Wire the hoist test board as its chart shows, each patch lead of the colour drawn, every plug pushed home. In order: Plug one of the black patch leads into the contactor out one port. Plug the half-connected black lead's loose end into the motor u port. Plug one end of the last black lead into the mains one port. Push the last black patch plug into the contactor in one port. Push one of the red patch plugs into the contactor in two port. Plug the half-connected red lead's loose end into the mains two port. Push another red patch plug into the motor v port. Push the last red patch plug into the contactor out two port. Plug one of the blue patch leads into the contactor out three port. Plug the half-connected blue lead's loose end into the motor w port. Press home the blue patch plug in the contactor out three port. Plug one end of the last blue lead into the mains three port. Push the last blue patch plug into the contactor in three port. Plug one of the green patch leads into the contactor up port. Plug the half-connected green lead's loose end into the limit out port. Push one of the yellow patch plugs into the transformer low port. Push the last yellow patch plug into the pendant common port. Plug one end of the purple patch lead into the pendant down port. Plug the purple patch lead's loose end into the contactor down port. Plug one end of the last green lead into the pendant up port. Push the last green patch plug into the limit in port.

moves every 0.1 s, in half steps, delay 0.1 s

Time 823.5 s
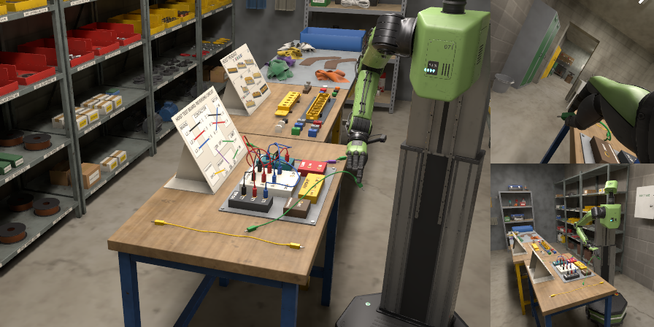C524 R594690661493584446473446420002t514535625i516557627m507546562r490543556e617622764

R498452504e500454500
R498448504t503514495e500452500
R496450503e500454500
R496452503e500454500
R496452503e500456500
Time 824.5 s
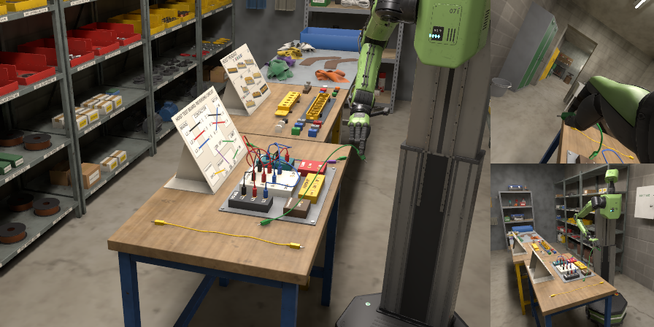C524 R594668662493584446473446420002t515535625i516557626m507546562r490543556e618599764

R500494500
hold
Rt501514496
hold
hold
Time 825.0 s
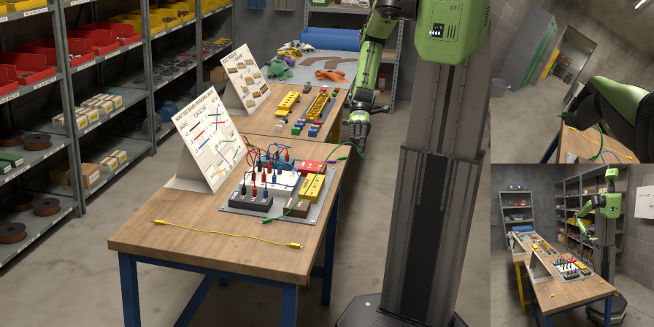C524 R594667661493584446473446420002t515534625i516557626m507546562r490543556e618598764

hold
hold
hold
hold
hold
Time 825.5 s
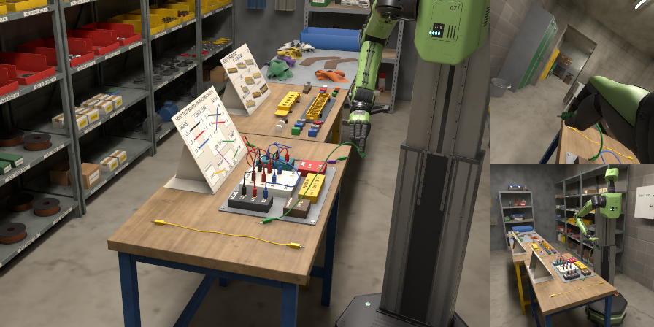C524 R594667661493584446473446420002t515534625i516557626m507546562r490543556e618598764

R496504500501498503500
R489510499503498504500
R481516497502496505500
R478518500504496506500
R477518502504494506500
R477518502504494506500
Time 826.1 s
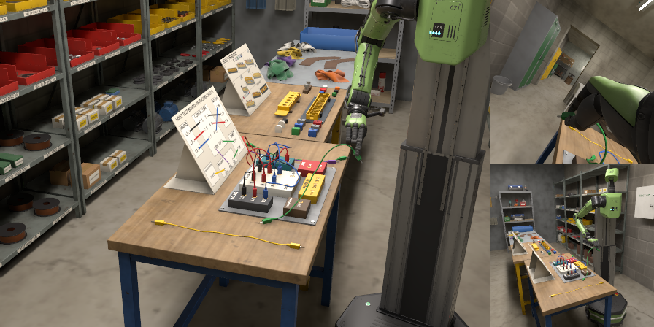C524 R590671662491585448477447418002t515534625i516557626m507546562r490543556e613600763

R474518498504492506500
R469514496505492507500
R461510492508492506500
R459506489510492507500
R458512499510488512500
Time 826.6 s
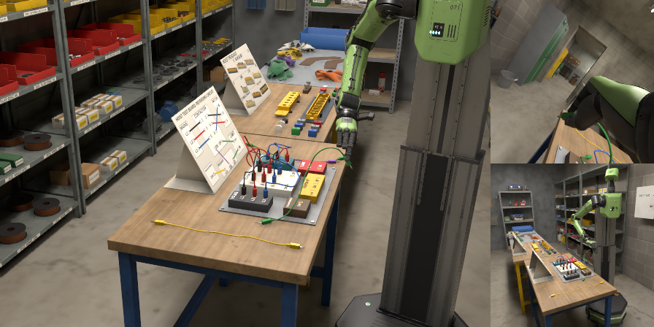C524 R581674661490587451486450414002t515534625i516557626m507546562r490543556e601601761

R458520513510486516500
R461530534508482520500
R466536550507480521500
R470538566506478523500
R472536575506478525500
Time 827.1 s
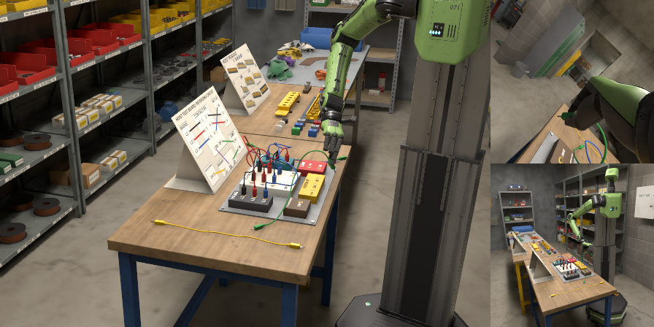C524 R570681669483588456508457410002t515535625i516557626m507546562r490543556e589597761

R473532583506478525500
R475528588504476524500t500515495
R475522592502476523500
R473514596501476525500
R474506599503476526500t501514496
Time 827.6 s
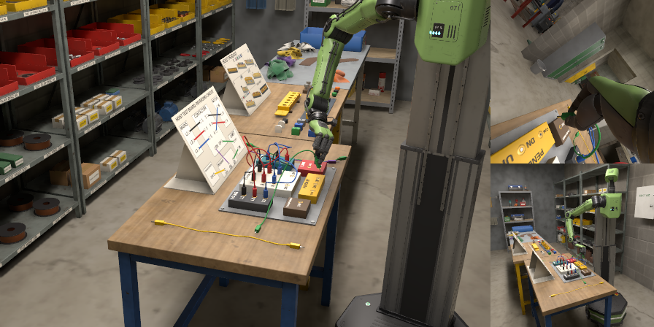C524 R563689692473584453535464414002t514535625i516557626m507546562r490543556e584591762

R474500599504478524500t502516495i503483494
R472498593502478523500t502519494i503481493
R470494588504480524500t503521493i504479492
R470498570507486521500t503523491i504477490
R471508550509494518500t503525490i505474489
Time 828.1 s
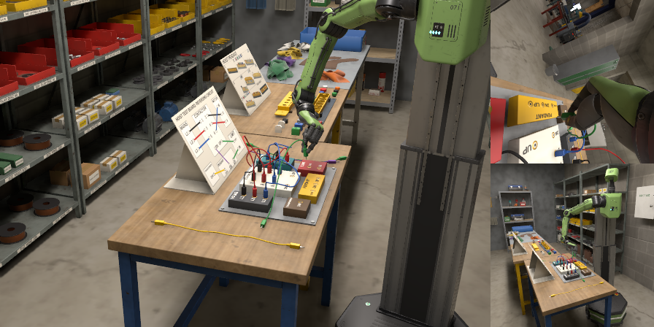C524 R555688716465579449559476423001t514535625i517557627m507546562r490543556e579587762

R475522519512504512500t503518494i501481493
R482532496512512508500t504513496i500487495
R486538482511518505500t505514496i502484495
R490540480507522504500t505513496i502485495
R494536479506522501500t504514495i503484494
